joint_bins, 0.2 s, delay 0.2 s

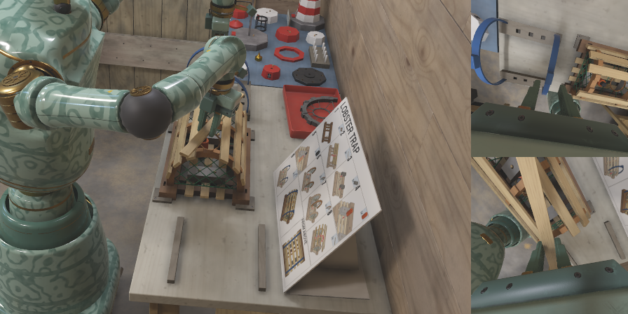R joints 122 31 -98 102 -101 108 -33, 473 -110 204, -13 5 -99, 92 -37 -13, 21. L joints 132 55 -107 110 -109 111 17, 478 271 216, 0 0 -100, 0 -100 0, 36. Torso joints 225. Base. Camera 506 -1212 956, 3 80 -60, 100 3 9

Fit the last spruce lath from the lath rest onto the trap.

127 109 126 111 131 130 100 0 128 128 128 128 128 128 128 84 128 128 128 128
